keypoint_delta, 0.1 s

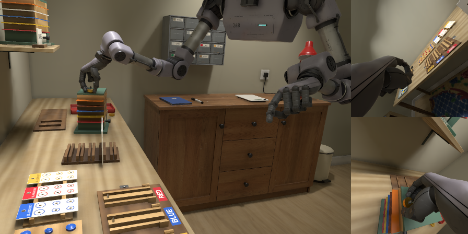R -352 206 1165, 0 100 -2, -93 1 37, 28, tips 16 25 124, 22 67 125, 5 68 125, -11 40 63, -27 38 57. L 287 176 642, -10 85 -51, 83 36 44, 0, tips 32 -78 94, 26 -110 121, 5 -40 64, -11 -38 59, -27 -36 54. Base. Camera 396, 1 26 97, 100 -5 0

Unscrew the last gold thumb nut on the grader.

R500500498474500500523499509t499504500i500497501m500496501r500500503l500500503 L500500500500500500500500500t500500500i500501500m500500501r500500500l500500500 B500500500
